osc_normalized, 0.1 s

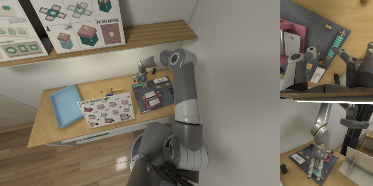R 564 371 106, -4 2 -100, 52 86 -1, 38, tips 0 -31 175, 30 124 157, 0 30 178, -30 121 160. Base. Head 20 61. Camera 2 179 978, 46 17 -87, 35 -94 0

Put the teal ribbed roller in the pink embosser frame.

[0.063, 0.043, -0.057, -0.017, -0.006, -0.160, 0.51, 0.000, 0.000, 0.000, 0.000, 0.000, 0.000, 0.000, 0.000, 0.000, 0.000, 0.000, 0.000, 0.000, 0.000, 0.000, 0.000, 0.000]
